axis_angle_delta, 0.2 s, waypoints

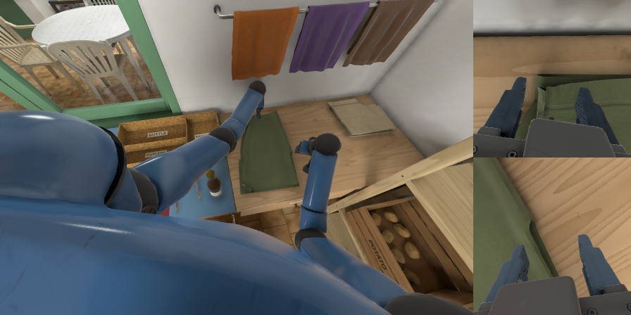R 577 -118 906, 45 7 -89, 15 -99 0, 60. L 774 201 863, 35 14 -93, 36 -93 0, 60. Base. Head 22 60. Camera 93 26 1537, 46 19 -87, 37 -93 0

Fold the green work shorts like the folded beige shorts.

right position: 0.0 0.0 0.0
left position: -0.1 -0.3 0.1; rotation: 0.00 0.03 -1.00 0.5
base: 0.3 -0.4 0.4
head: -0.1 -0.1
